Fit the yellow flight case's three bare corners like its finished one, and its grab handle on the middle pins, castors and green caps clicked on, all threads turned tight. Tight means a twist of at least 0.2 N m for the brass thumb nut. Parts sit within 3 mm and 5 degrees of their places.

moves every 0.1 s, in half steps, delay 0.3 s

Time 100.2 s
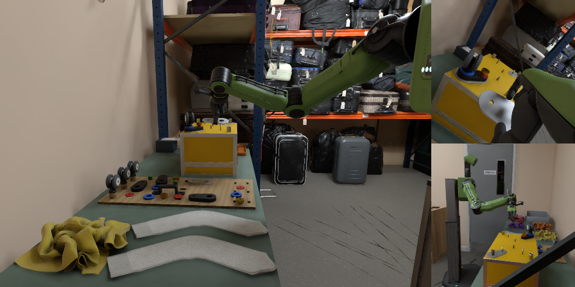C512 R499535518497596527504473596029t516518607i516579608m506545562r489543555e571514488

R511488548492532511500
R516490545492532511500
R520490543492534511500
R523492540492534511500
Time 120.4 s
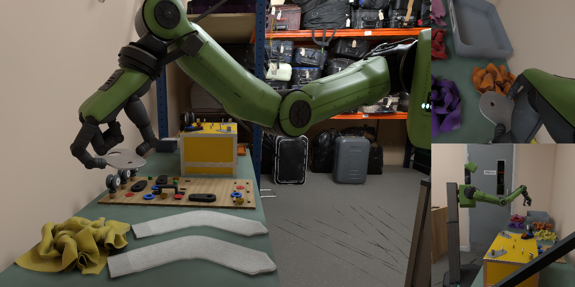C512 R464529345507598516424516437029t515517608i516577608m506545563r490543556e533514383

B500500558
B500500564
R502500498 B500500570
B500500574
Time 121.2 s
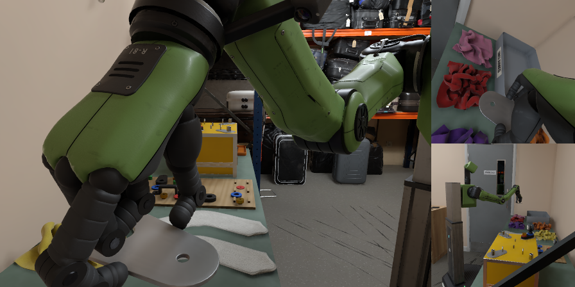C512 R494529282500598518454516413029t515517608i516577608m506545563r490543556e543514343

B500500583
R502498498 B500500581
B500500579
B500500576
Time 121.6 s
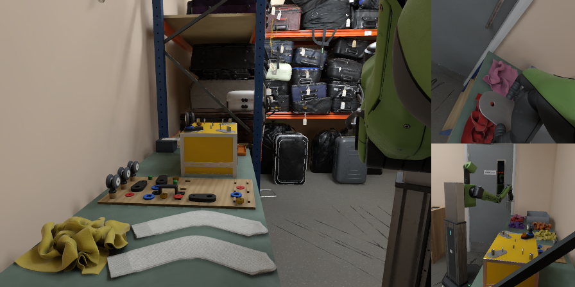C512 R520529253496598517473516405029t515517608i516577608m506545563r490543556e553514326

R500500502 B500500572
B500500568
B500500563
B500500557
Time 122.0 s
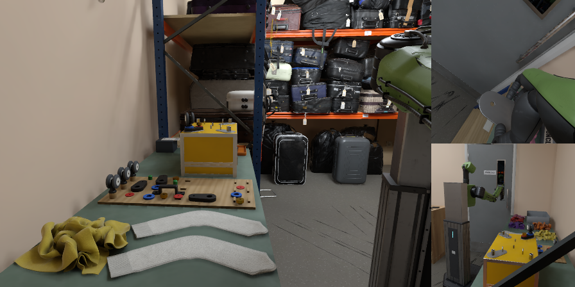C512 R555529229492598516497516401029t515517608i516577608m506545563r490543556e570514308

B500500550
B500500543
R498500502498500500500 B500500536
B500500527
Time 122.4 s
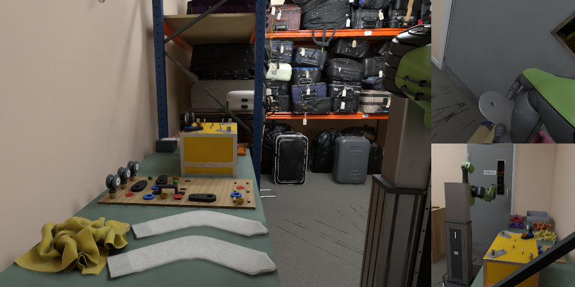C512 R585529216489598514515516402029t515517608i516577608m506545563r490543556e587514296

B500500519
B500500510
R498500502 B499500503
B496500499
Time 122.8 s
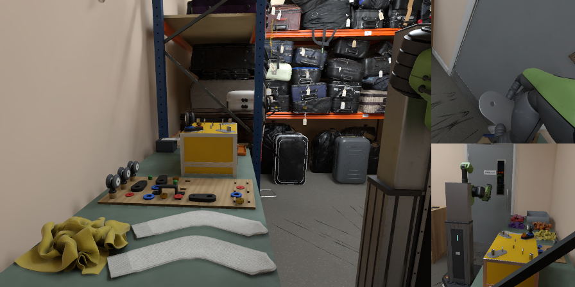C512 R603529212488598512525515404029t515517608i516577608m506545563r490543556e597515291

B492500499
B487500499
Rt501504499i501494498 B482500500
B478500500
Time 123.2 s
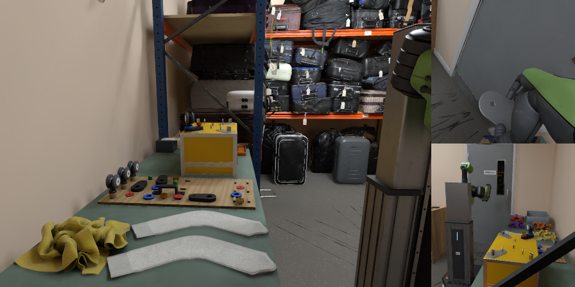C512 R604530213488598512526515405029t515517608i516577608m506545563r490543556e599515291

B473500500
B469500500
B465500500
B460500500
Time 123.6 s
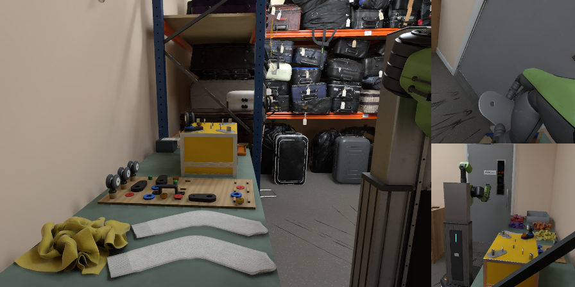C512 R605530221488598512526515405029t516516608i516576607m506545563r490543556e599515298

B456500500
R500496502500500500500 B453500500
B450500499
B446500499
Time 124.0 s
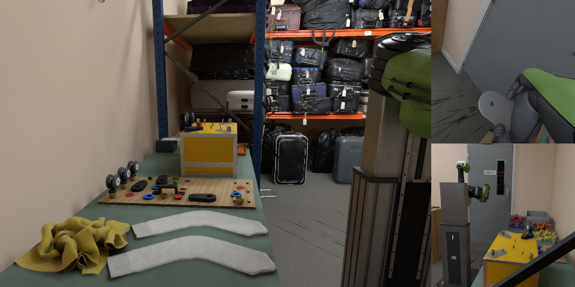C512 R606530237488598512526515405029t516516608i516576607m506545563r490543556e600515313

B443500500
B440500500
B437500500
B434500499
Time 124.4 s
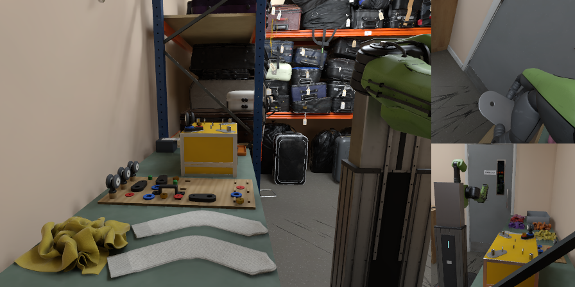C512 R607530260488598513525515405029t516516608i516576607m506545563r490543556e601515335

B432500499
B431500500
B429500500
B428500500
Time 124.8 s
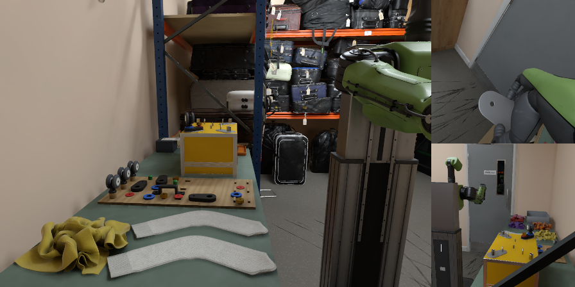C512 R609529288488598513525515404029t516516608i516576607m506545563r490543556e603515363

B426500499
B426500500
B426500500
B425500500
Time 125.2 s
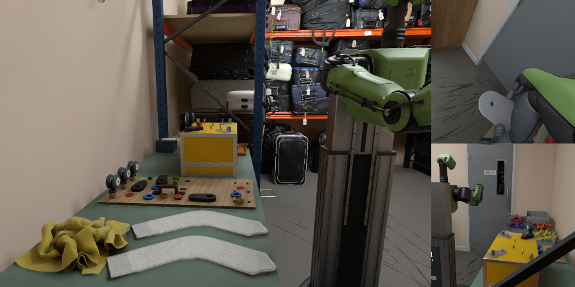C512 R611529319488598513525515404029t516516608i516576607m506545563r490543556e605515394

B425500499
B425500499
B426500500
B428500500
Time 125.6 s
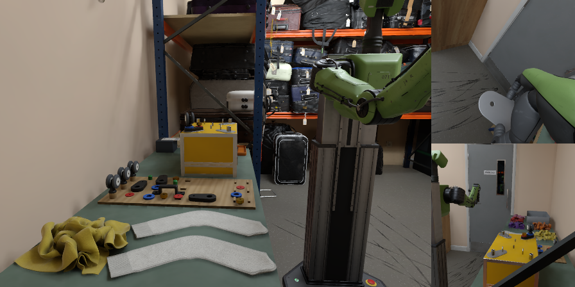C512 R613529356488598513525515404029t516516608i516576607m506545563r490543556e608515434

B428500500
B430500499
B432500499
B435500500
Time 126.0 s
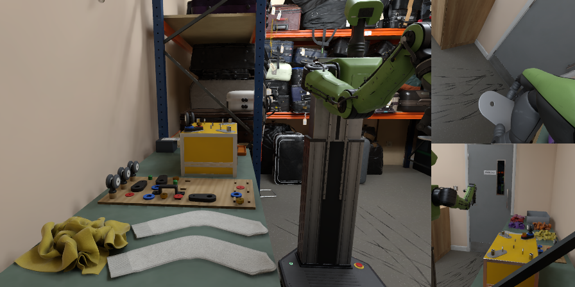C512 R615529388488598512525515404029t516516608i516576607m506545563r490543556e610515466

B437500500
Ri501496500 B439500500
B442500500
B445500500
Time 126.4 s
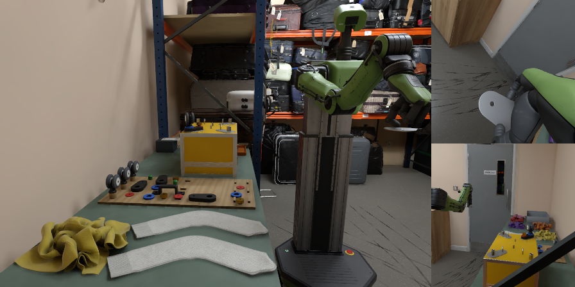C512 R617529414488598512525515404029t516516608i516576607m506545563r490543556e611515489

B449500499
R500502498 B452500499
B455500500
B459500500
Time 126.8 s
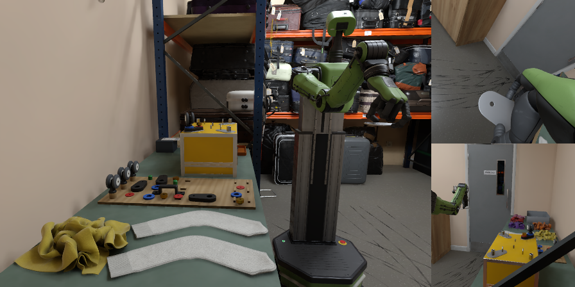C512 R618529439488598512525515404030t516516608i517577607m506545563r490543556e613515514

B463500500
B467500500
B472500500
B477500500
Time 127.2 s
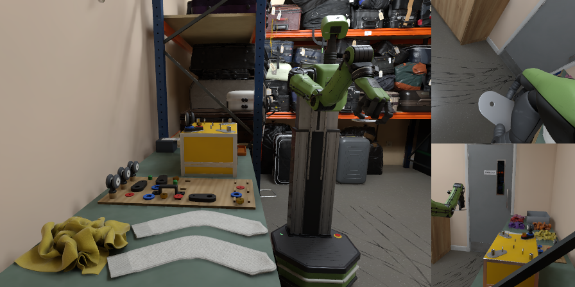C512 R619529458488598512525515404030t516516608i517577607m506545563r490543556e614515534

B481500500
B485500500
B489500500
B494500500
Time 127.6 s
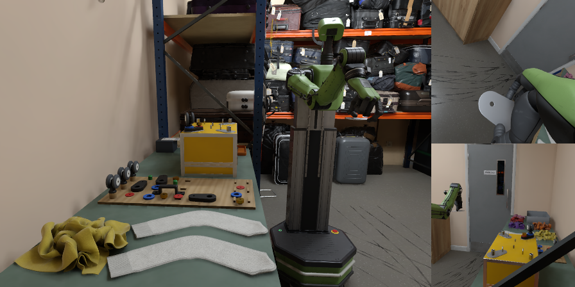C512 R620529470488598512525515404030t516516608i517577607m506545563r490543556e615515547

B498500498
B500500493
B501500485
B500500475
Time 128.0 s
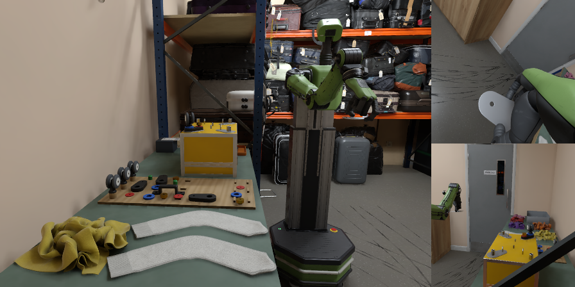C512 R620529474488598512525515404030t516516608i517577607m506545563r490543556e616515552

R498498502 B500500467
B500500459
R498498502 B500500452
B500500445
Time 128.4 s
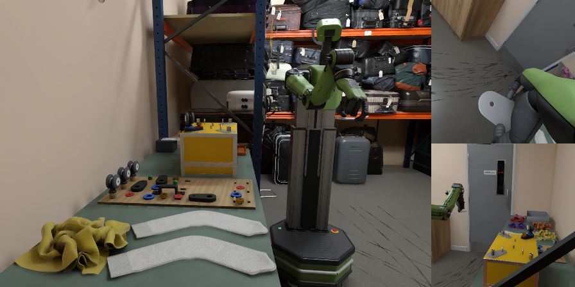C512 R611530475489598513519515403030t516516608i517577607m506545563r490543556e612515554

B500500439
R500500502 B500500434
B500500429
B500500425
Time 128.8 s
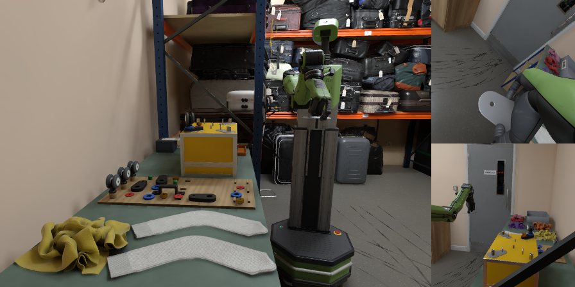C512 R581529486491598515502515401030t516516608i517577607m506545563r490543556e594515564

B500500422
R498500502 B500500420
B500500418
R500498502500500500500 B500500418
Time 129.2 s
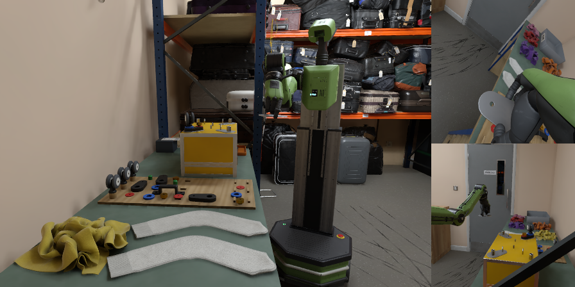C512 R551529504494598517483515403030t516516608i517577607m506545563r490543556e581515575

B500500418
B500500420
B500500423
B500500425
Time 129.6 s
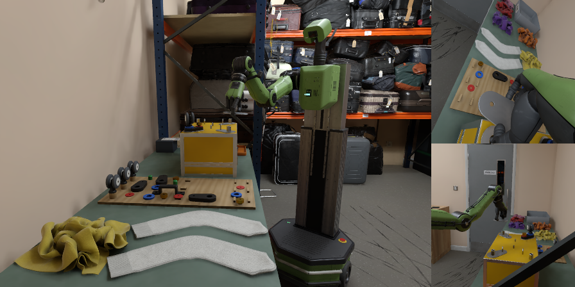C512 R515529539499598518456515411030t516516608i517577607m506545563r490543556e562515601

R500500500 B500500430
B500500435
B500500440
B500500448
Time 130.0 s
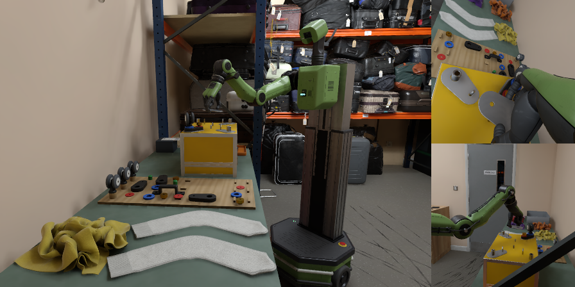C512 R496529569503598517440515422030t516516608i517577607m506545563r490543556e556515618

R500500498 B500500455
B500500461
B500500469
R500498500 B500500478
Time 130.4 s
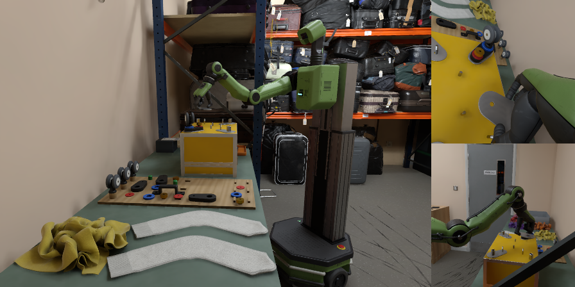C512 R484529598505598517427515434030t516516608i517577607m506545563r490543556e552515637

R500498498 B500500486
R501498496
hold
hold
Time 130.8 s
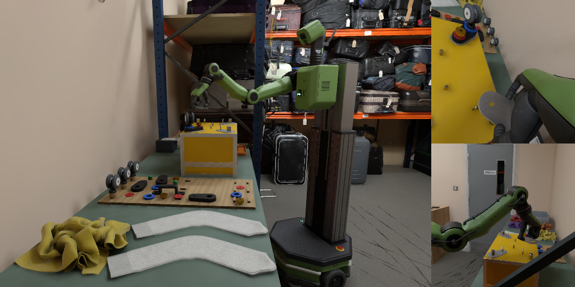C512 R481529613507598516421515440030t516516608i517577607m506545563r490543556e551515647

hold
hold
R501506494500498500500
R502514488
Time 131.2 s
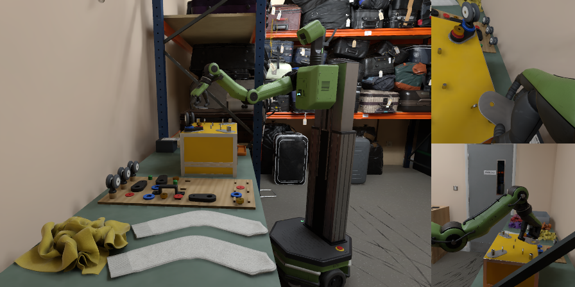C512 R481529613507598516421515440030t516516608i517577607m506545563r490543556e551515648

R504518484500498500500
R504516486500498500500
R501510492500498500500
hold
hold
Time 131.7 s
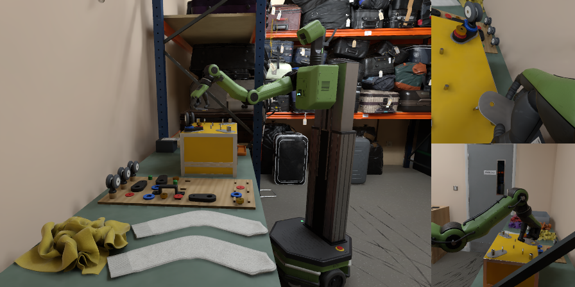C512 R481532611507598516422515439030t516516608i517577607m506545563r490543556e552516647

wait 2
R502504500
R502508500
R502516498500500498500
R500524498
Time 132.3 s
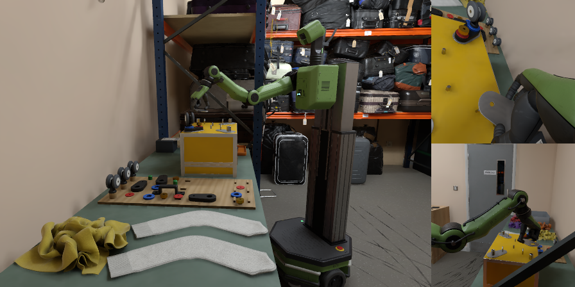C512 R481533610507599516423515438030t516516608i517577607m506545563r490543556e552516647

R500530500500500498500
R502530500
R502524500
R500520498
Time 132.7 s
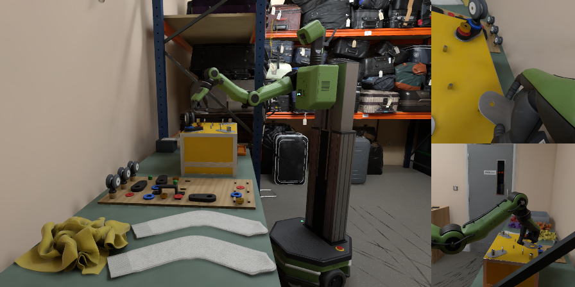C512 R481536610508598516423516438030t516516608i517577607m506545563r490543556e553518647

R500518500
R500516500
R500510500
R500506500
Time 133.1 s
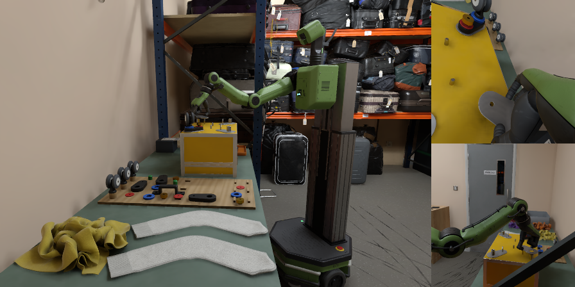C512 R481542610508598516423516438030t516516608i517577607m506545563r490543556e554521647

hold
hold
hold
Rt501505498i499496499
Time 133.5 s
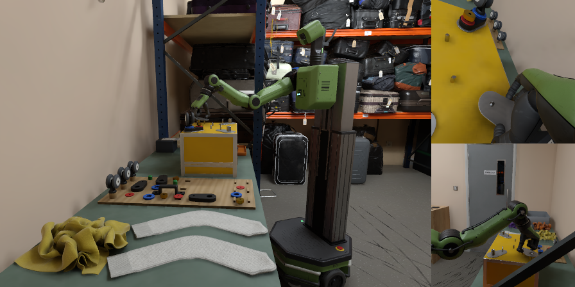C512 R481545610508598516423516438030t516516608i517577607m506545563r490543556e554522647

hold
hold
R502508500500500498500
R502516500
R500520500
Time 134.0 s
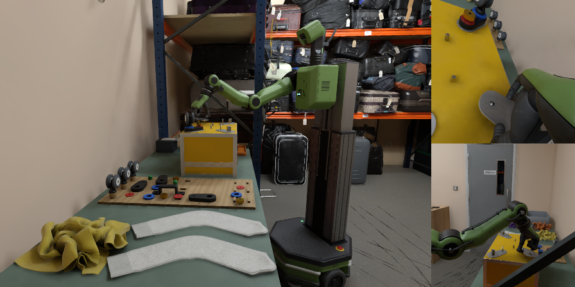C512 R481545610508598516423516438029t517516608i516577607m506545563r490543556e554522647

R500518500
hold
R500502500
hold
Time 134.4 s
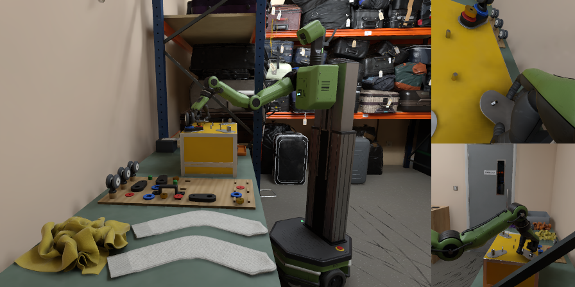C512 R482548610509598516423517438029t517517608i516577607m506545563r490543556e555524647

hold
hold
Rt499502500i500497500
Rt499500500i500499500
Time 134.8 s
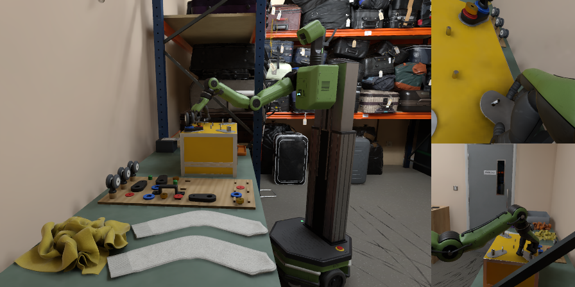C512 R482549610509598516423517438029t517517607i516577607m506545563r490543556e555524648

Rt500498500i500501501
Rt500496502i499503503
Rt500495503i499505505
hold
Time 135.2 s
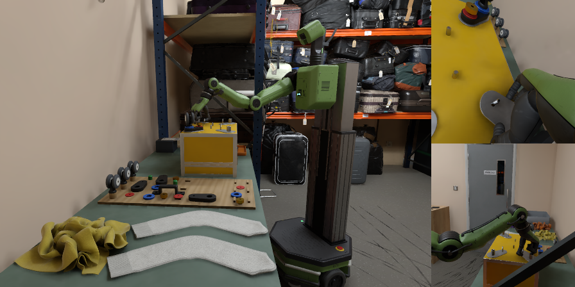C512 R482549610509598516423517438029t516517608i516577608m506545563r490543556e555524648

Ri499505504
Ri499505503
R498504500
R498498502i499506502
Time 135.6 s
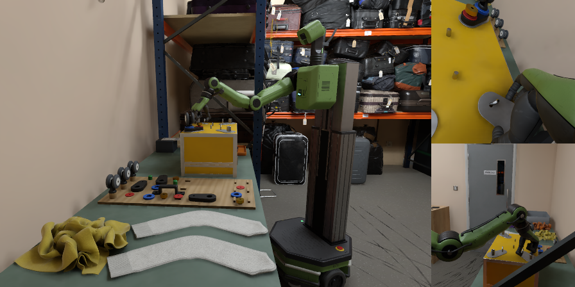C512 R482548610509598516423517438034t516512610i516579611m506545563r490543556e555524647

R496480501i499507502
R496454501
R500442500500500500500t499500501i500499498m500499504r500499503
R502454500i501496498m500499506r500499505
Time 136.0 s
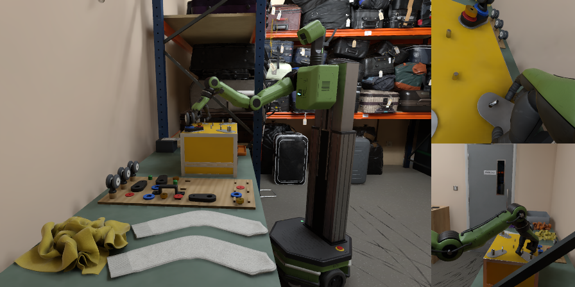C512 R482547610509598516423517438036t516512610i515582614m506545563r490543556e555523647

R502474500500500500500m500500506r500499505
Rm500500506r500499505
R498498500m500500505r500499504
R500500500m500500504r500498504
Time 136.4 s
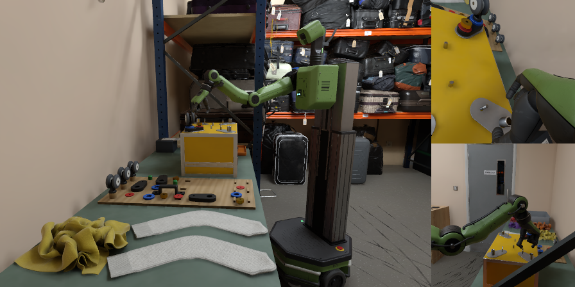C512 R482538610509598516423517439036t516512611i515583613m506544566r490542559e553518647

hold
Rt500500499
hold
hold
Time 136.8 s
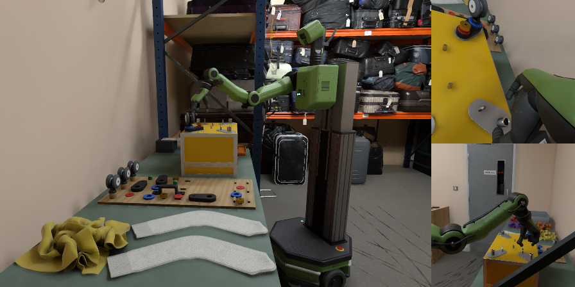C512 R482536610509598516423517439035t515512612i515581612m506544574r490540565e553517647

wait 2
Rt500498504i500503504m500500505
Rt503492510i502511511m499504523
Rt501484512i504519511m499527543
Rt500480508i505519506m500552543
Rt498485503i506509502m501554525
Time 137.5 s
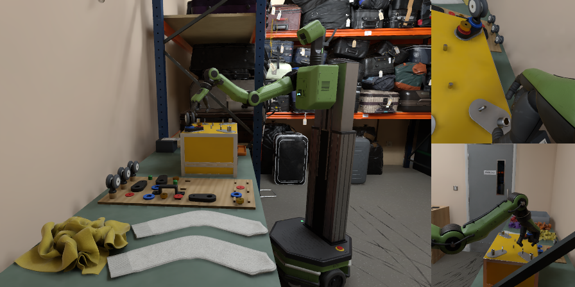C512 R482536610509598516423517439038t516511613i515584616m506543578r490540566e553517647

Ri505504500m501533506
Rt499498499m501516499
hold
R500498500
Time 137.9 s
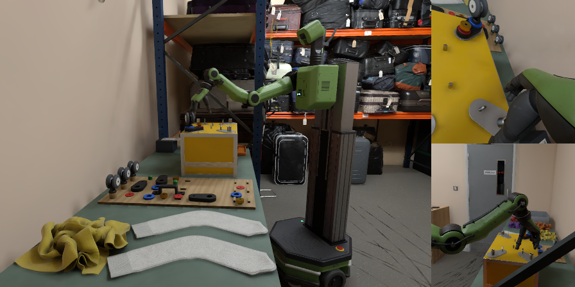C512 R482536610509598516423517439096t516489623i522605624m506597626r490540566e553517647

R500484500
R500464500
R500454500
R500456498500500500500
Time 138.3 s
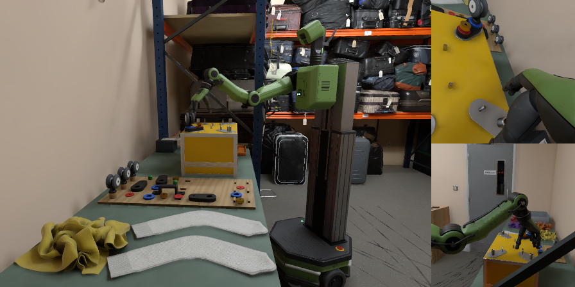C512 R482536610509598516423517439096t515488623i524606624m506606625r490540566e553517647

R500470500
R500488500500500500500
hold
hold
